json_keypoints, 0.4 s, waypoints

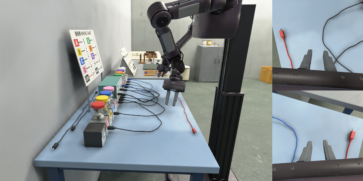R 294 -434 79, 24 -49 -84, -90 -43 -1, 28. L 286 241 94, 22 50 -84, 92 -39 1, 28. Base. Camera 407 1150 462, 6 -95 -31, -100 -6 0
{"right": {"points": [265.6, -374.8, 179.3, 315.9, -423.3, 78.9, 272.6, -443.8, 78.5]}, "left": {"points": [259.7, 180.8, 194.5, 307.8, 231.5, 94.1, 263.6, 250.2, 93.8]}, "base": [0.0, 0.0, 0.000]}

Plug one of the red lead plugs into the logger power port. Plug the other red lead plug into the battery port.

{"right": {"points": [194.8, -413.2, 171.2, 220.3, -478.1, 70.7, 172.4, -478.9, 70.4]}, "left": {"points": [187.3, 267.6, 170.9, 208.8, 334.2, 70.6, 160.8, 332.3, 70.5]}}
